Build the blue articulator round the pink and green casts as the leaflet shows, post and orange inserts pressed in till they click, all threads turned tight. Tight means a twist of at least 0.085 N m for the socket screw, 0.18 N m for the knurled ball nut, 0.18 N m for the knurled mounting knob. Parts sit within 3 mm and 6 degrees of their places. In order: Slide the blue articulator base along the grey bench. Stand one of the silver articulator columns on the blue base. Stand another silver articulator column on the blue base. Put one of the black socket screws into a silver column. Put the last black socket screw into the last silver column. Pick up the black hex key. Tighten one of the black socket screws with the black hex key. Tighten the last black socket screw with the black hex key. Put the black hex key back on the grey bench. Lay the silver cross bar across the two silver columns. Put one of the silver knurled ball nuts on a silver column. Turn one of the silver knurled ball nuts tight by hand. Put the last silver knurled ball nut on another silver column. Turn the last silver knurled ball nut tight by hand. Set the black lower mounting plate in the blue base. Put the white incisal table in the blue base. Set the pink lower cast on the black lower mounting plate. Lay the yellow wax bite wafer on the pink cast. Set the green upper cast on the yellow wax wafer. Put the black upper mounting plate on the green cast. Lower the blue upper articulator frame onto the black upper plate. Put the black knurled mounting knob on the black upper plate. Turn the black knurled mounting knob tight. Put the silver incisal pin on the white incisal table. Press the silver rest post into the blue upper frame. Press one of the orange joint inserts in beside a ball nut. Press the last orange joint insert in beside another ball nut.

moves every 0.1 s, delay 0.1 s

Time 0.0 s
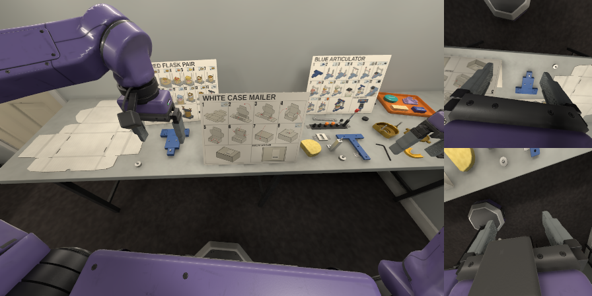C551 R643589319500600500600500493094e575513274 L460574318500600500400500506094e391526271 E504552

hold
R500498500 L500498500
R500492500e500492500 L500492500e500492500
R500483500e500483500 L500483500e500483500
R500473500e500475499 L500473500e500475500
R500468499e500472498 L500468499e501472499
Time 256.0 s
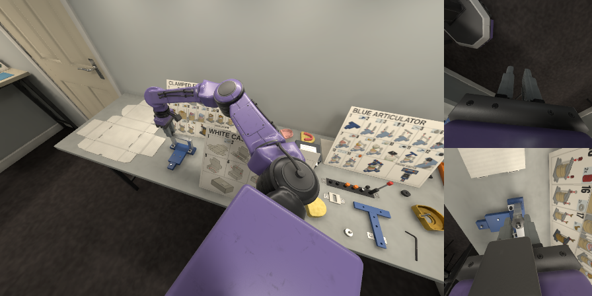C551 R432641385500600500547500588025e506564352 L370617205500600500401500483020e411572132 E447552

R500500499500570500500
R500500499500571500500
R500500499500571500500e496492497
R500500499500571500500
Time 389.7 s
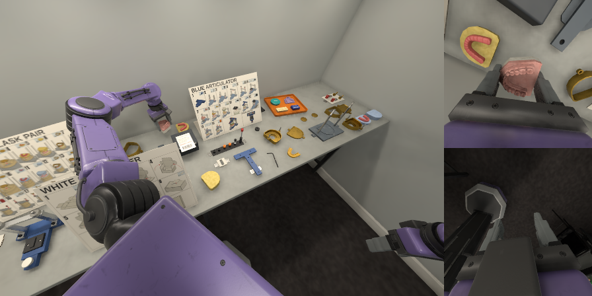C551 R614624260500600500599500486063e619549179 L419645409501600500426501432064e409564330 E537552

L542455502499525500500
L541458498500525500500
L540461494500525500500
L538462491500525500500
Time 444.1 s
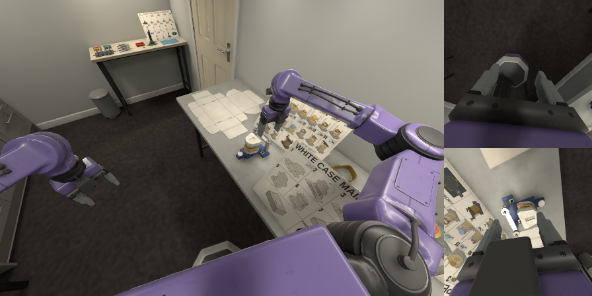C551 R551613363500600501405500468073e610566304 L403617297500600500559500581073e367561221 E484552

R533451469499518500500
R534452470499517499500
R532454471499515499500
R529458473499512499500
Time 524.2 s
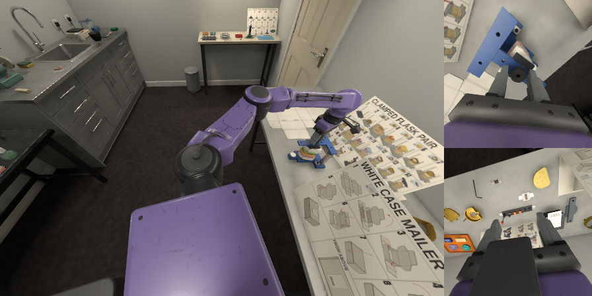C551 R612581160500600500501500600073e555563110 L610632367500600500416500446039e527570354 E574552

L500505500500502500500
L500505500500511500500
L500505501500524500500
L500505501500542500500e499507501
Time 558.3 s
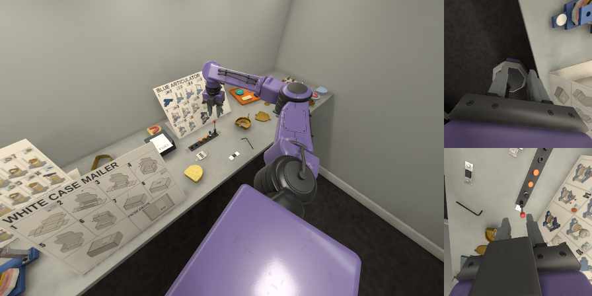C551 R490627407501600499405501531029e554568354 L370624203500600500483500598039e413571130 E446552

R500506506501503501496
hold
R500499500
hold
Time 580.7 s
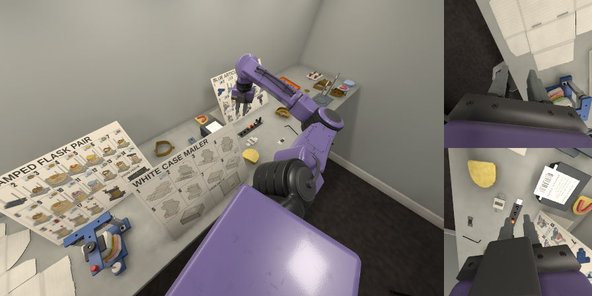C551 R525618400500600499408500538023e580581339 L370624202501600500482500598039e413571130 E446552

R530522528501524500500
R530523528501524500500
R531523529501524500500
R532525530500524500500
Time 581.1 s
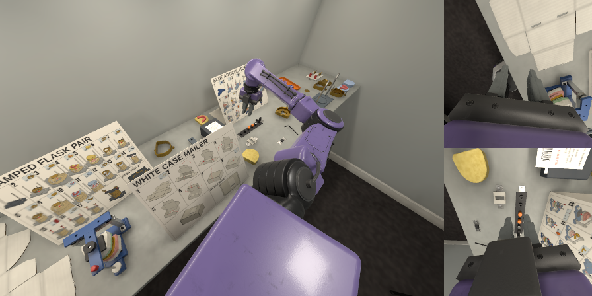C551 R535626410500600500422500563023e579581339 L370624203500600500482500598039e413571130 E446552

R534526533500524500500
R535528534500523500500
R536531535501522499500
R536532535501521499500
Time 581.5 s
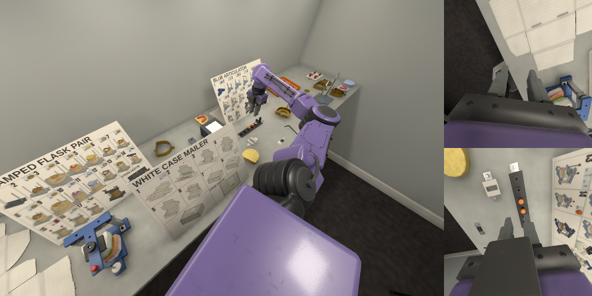C551 R545634419499600499439501580023e577580342 L370624202500600500482500598039e413571130 E446552

R530529529501516499500
R521523521502511500500
R511513512502506500500
hold
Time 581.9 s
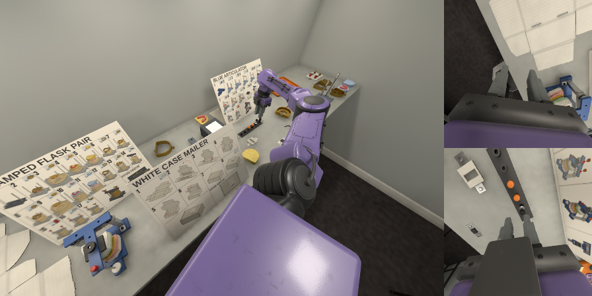C551 R555644428500600499456501590023e569574347 L370624202500600500482500598039e413571130 E446552

R501501502
hold
hold
R497509502
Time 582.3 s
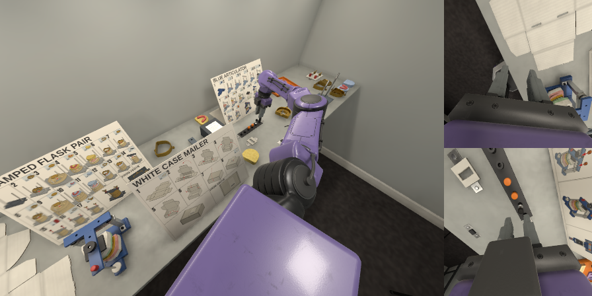C551 R555644429500600500456500590023e569574348 L370624202500600500482500598039e413571130 E446552

R496518504
R496526504
R497528504
R499525502
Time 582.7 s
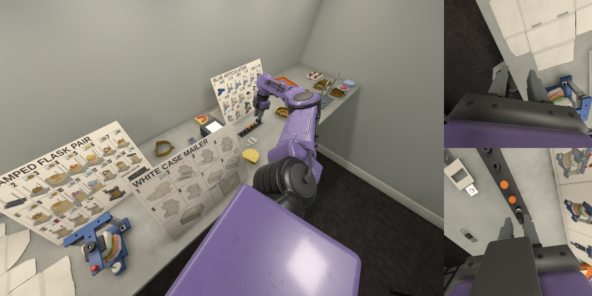C551 R554650430500600500456500590023e565573350 L370624203500600500482500598039e413571130 E446552

R500520501
R500512500
hold
R500501500
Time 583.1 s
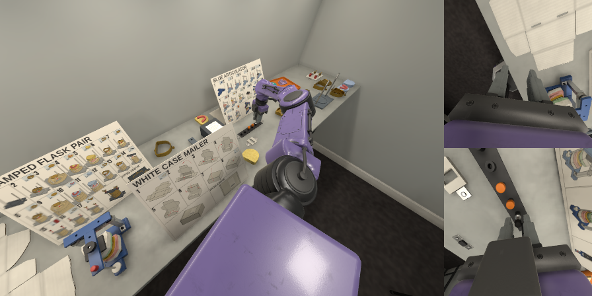C551 R554657430500600500456500590023e560573352 L370624202500600500482500598039e413571130 E446552

hold
R500500500500500500477
hold
hold
hold
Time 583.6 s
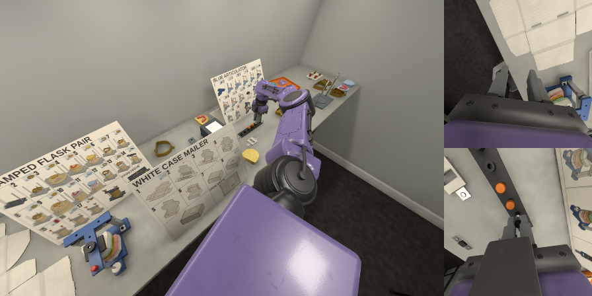C551 R554657431500600500456500590012e560573352 L370624203500600500482500598039e413571130 E446552

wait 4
E506500
E526500
E556500
E591500
E622500
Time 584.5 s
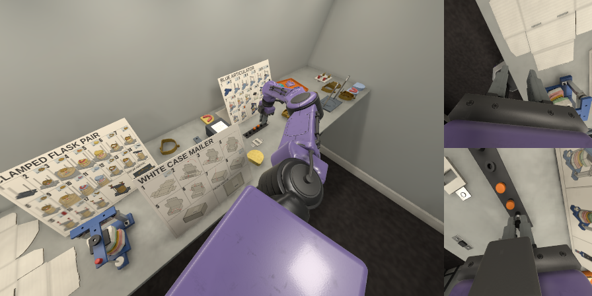C551 R569657426500600500463500593012e569573347 L369624213500600500489500599039e405571137 E451552

E646500
E659500
E662500
E653500
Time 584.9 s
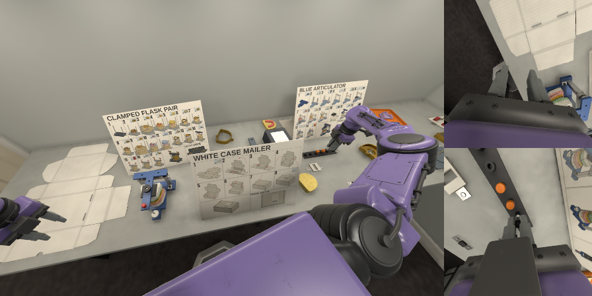C551 R669657350500600500524500597012e623573285 L382624293500600500549500587039e367571210 E486552

E633500
E604500
E568500
hold
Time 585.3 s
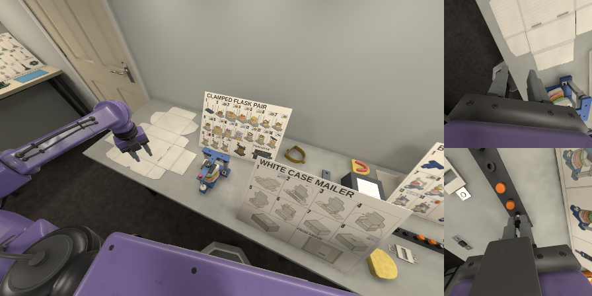C551 R705657246500600500571500571012e633573214 L430624345500600500587500549039e375571282 E517552

hold
hold
hold
hold
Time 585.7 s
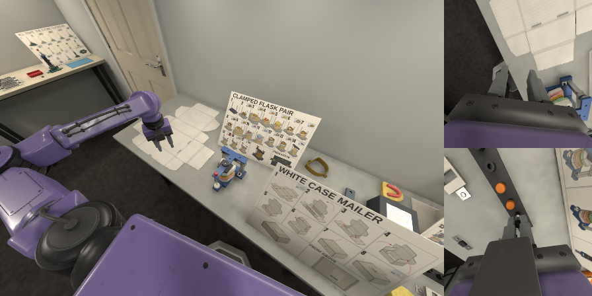C551 R706657229500600500576500564012e631573203 L439624351500600500591500542039e380571292 E522552

hold
R500490500
R500478501500498500500
R498461504500496500500
R495451510500493500500
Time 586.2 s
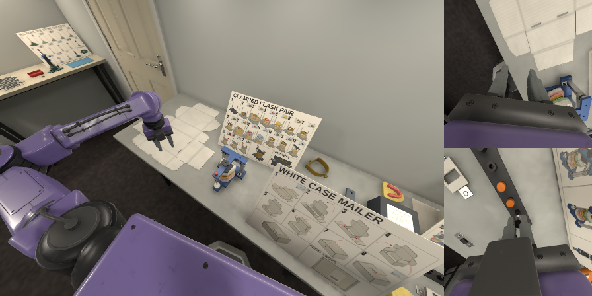C551 R705651229500600500575500566012e630572200 L439624351500600499591500542039e379571292 E522552

R488446520500490500500
R481447531500488500500
R472453540499486500500
R465461546499485501500
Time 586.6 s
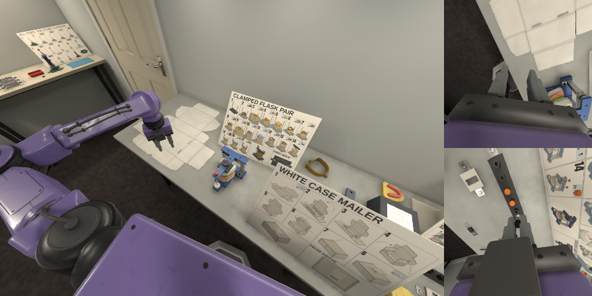C551 R700634238501600500566499575012e629573193 L439624351500600500591500542039e380571292 E522552

R458470548499484501500
R454477549500483501500
R450482549500482501500
R448485549500481501500
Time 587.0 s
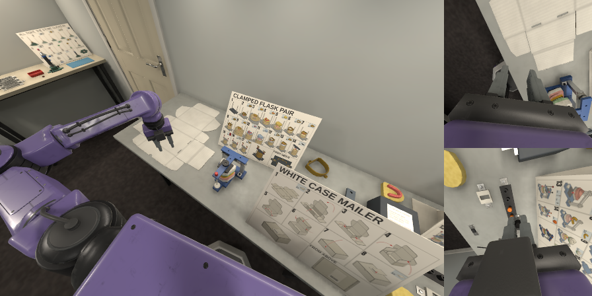C551 R686625254501600500551500586012e629573192 L440624351500600500591500542039e380571292 E522552

R445489548500480501500
R444491547500479501500
R443493545500479501500
R442493544500478501500
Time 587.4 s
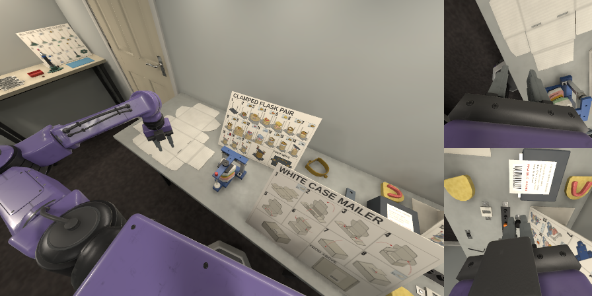C551 R668621270501600500530500595012e629571195 L440624351500600500591500542039e380571292 E522552

R441494543500478501500
R441495543500477501500
R440496542500477501500
R439497541500476501500
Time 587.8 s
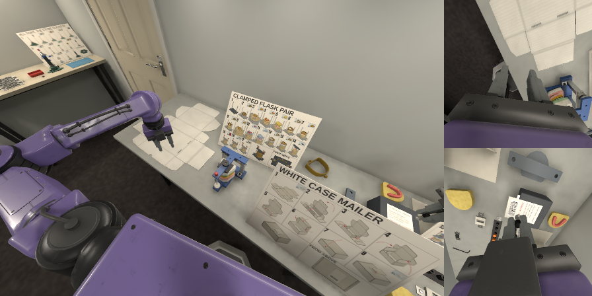C551 R649619284501600500504500600012e630564202 L440624351500600500591500542039e380571292 E522552

R439497540500476501500e501480532
R438498539500476501500
R437498539500476501500
R437499538500476501500
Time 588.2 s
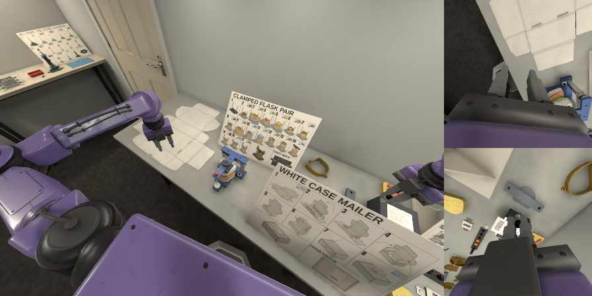C551 R631618295501600500480501598012e631559210 L440624351500600500591500542039e380571292 E522552

R437499537500476501500
R436499536500476501500e491486545
R435500535501476501500e488487546
R435500534500476501500e485489548
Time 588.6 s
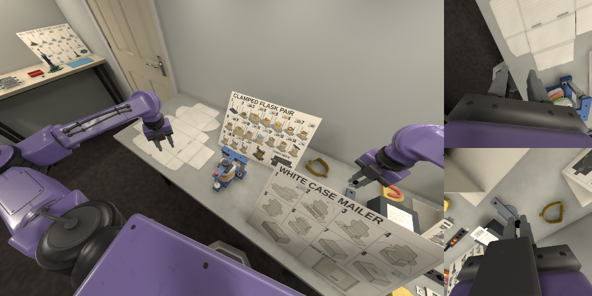C551 R608617309501600500451501587012e627551229 L440624351500600500591500542039e380571292 E522552

R434501534500476501500e481489549
R434500533500477501500e478492550
R433501532500477501500
R433501531500478501500
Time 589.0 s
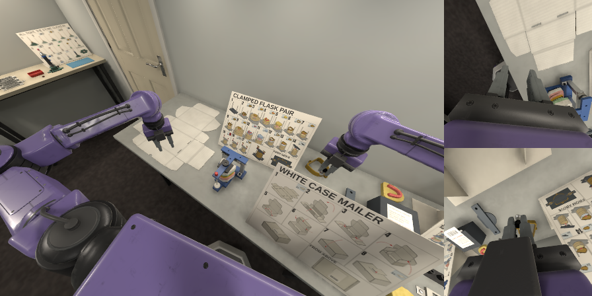C551 R586617320501600500430501571012e620547245 L440624351500600500591500542039e380571292 E522552

R433501530500478501500
R432502529501479501500e466501546
R432502528500479501500e464505544
R431502526500480501500e461508543
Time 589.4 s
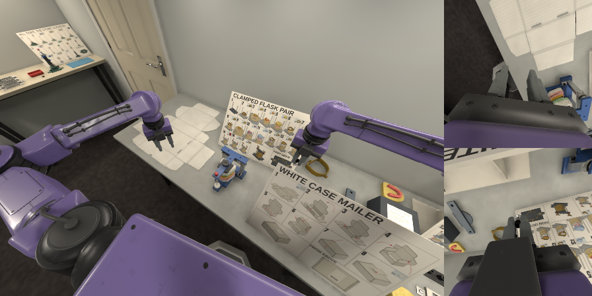C551 R565617330501600500414501552012e609546261 L440624351500600500591500542039e380571292 E522552

R431502525500481501500
R430503523500482501500
R429504522501483501500
R429505519500484501500
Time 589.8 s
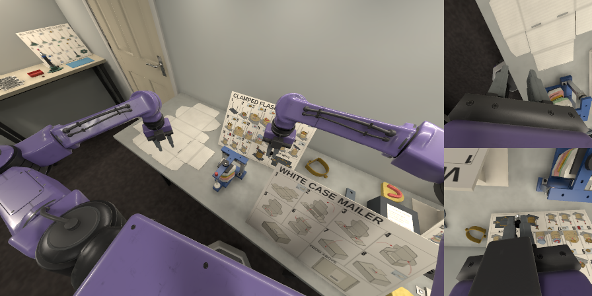C551 R542618338501600499405501532012e593548274 L440624351500600500591500542039e380571292 E522552

R428505516500485501500e447513527
R429506513500486501500e446516524
R435509508501488501500
R444513503501491501500
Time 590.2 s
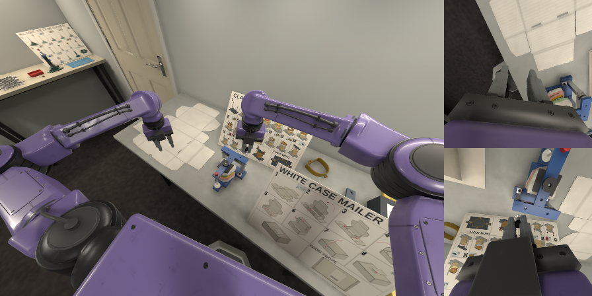C551 R522619343501600499402501518012e579552281 L440624351500600500591500542039e380571292 E522552

R462517499501494501500
R479518498
R492514499
R498508499
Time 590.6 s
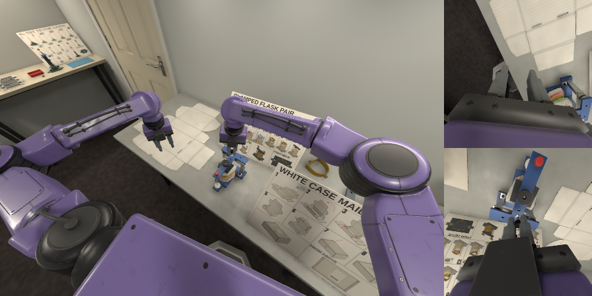C551 R509625343500600500401500511012e568556285 L440624351500600500591500542039e380571292 E522552

hold
hold
hold
hold
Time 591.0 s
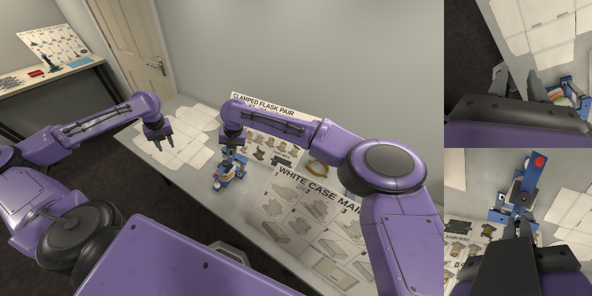C551 R509625343500600500401500511012e568556285 L440624351500600500591500542039e380571292 E522552

R500502499
R499504497
R498505496
R498506497
R499506499
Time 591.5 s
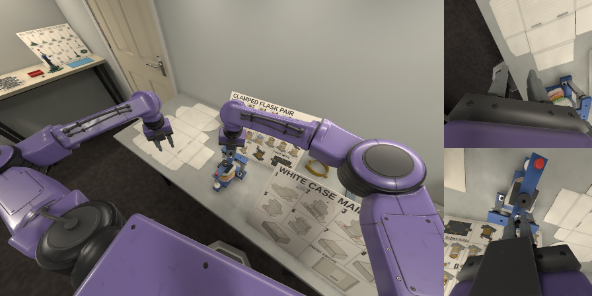C551 R508627342500600500401500511012e568557285 L440624351500600500591500542039e380571292 E522552

R500507499
R500507500
R500500500
hold
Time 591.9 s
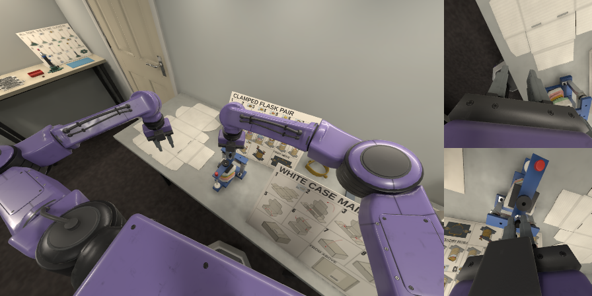C551 R508629342500600500401500511012e568558285 L440624351500600500591500542039e380571292 E522552

hold
hold
hold
hold
hold
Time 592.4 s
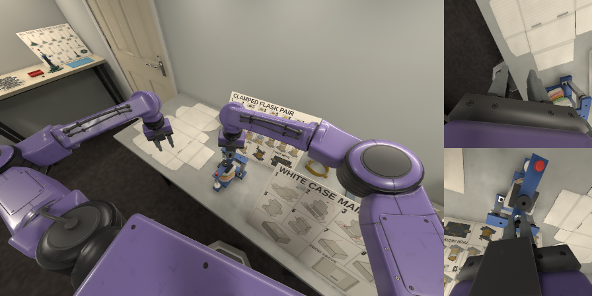C551 R508628342500600500401500511012e568557285 L440624351500600500591500542039e380571292 E522552

R500502500
R500504500
R500505500
hold
hold
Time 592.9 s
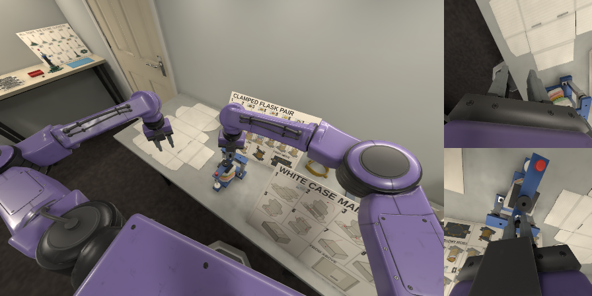C551 R508629342500600500401500511012e568558285 L440624351500600500591500542039e380571292 E522552

hold
R500502500
R500504500
R500506501
R500508501
R500510501
R501511501
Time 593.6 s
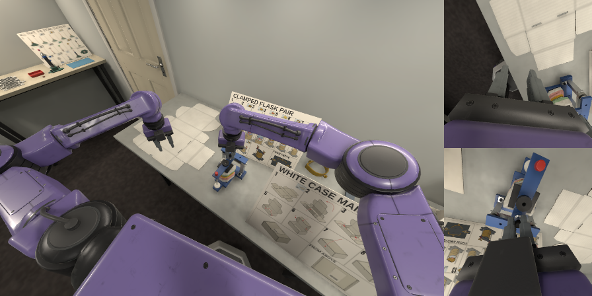C551 R508629343500600501401500511012e567558286 L440624351500600500591500542039e380571293 E522552

hold
R500510502499500500500
R500507501
R500504501
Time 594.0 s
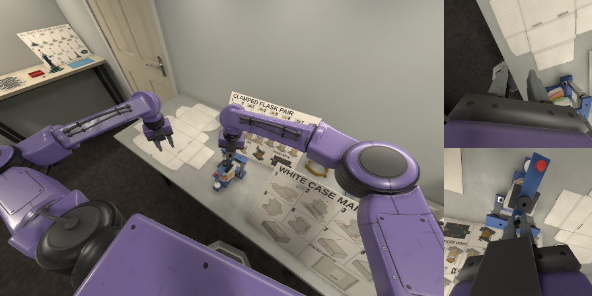C551 R508630343500600500401500511012e567558286 L440624351500600500591500542039e380571293 E522552

R500501500
R500498500
R500497500
R500496499
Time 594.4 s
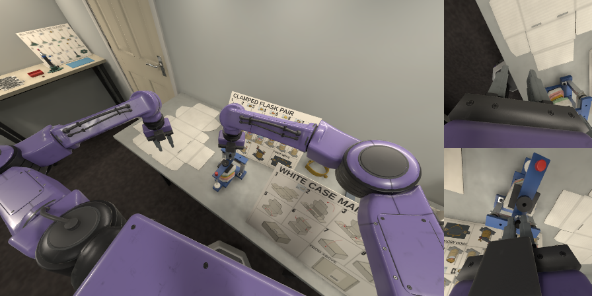C551 R508629342500600500401500511012e567557285 L440624350500600499591500542039e380571292 E522552

hold
hold
hold
hold
R500500500
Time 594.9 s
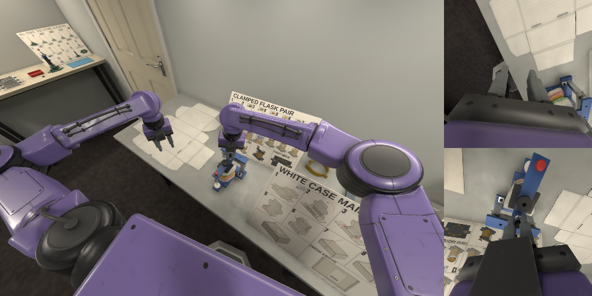C551 R508629342500600500401500511012e568557285 L440624351500600500591500542039e380571292 E522552

R500501500
R500502500
R500501500500500500511
hold
hold
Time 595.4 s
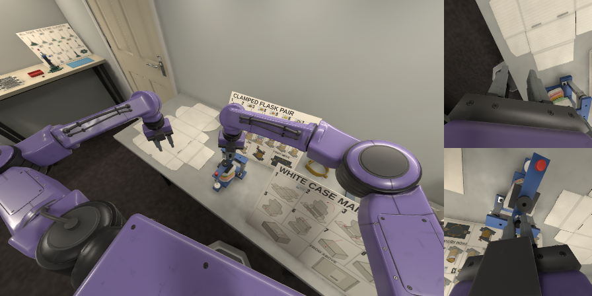C551 R508629342500600500401500511023e567557285 L440624351500600500591500542039e380571292 E522552

hold
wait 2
E494500
E476500
E448500
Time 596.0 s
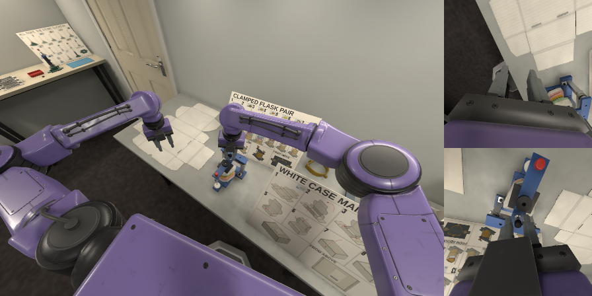C551 R508629342500600500401500511023e567557285 L439624350500600500591500542039e379571292 E522552

E416500
E385500
E359500
E341500
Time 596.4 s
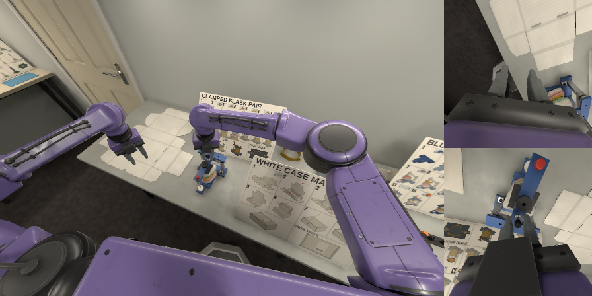C551 R471629338500600500403500477023e546557305 L403624323500600500571500570039e367571248 E502552

E330500
E329500
R501500500 E336500
E352500
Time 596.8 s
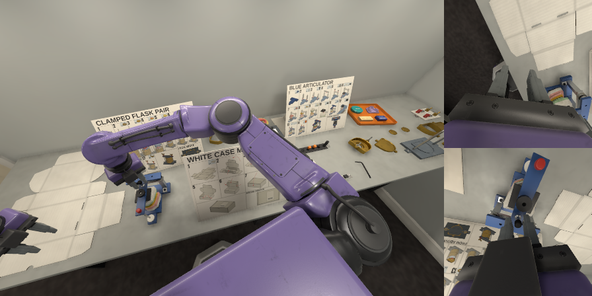C551 R410629296500600500439500421023e490557317 L367624241501600500511500599039e387571160 E463552

E376500
R500500500 E406500
E441500
hold
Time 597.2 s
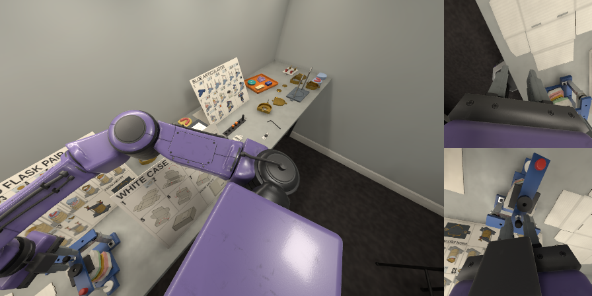C551 R391629244500600500485500401023e450557301 L380624176500600500461500592039e436571114 E434552

hold
hold
hold
hold
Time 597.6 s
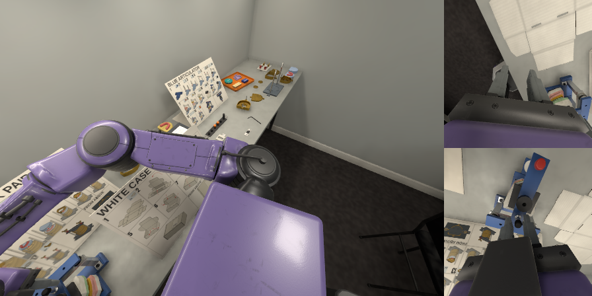C551 R390629237500600500492500400023e445557298 L384624168500600500455500589039e445571110 E430552

hold
R500491500
R500483502
R499478510500501500500
R498482522500503500500e504492518
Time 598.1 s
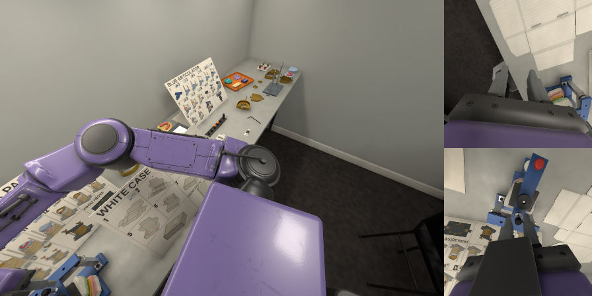C551 R390625237500600500492500400023e446555298 L384624168500600500455500589039e445571110 E430552

R498488540500506500500
R501494555500509500500
R505499565500511500500
R510501568500512499504e520494554
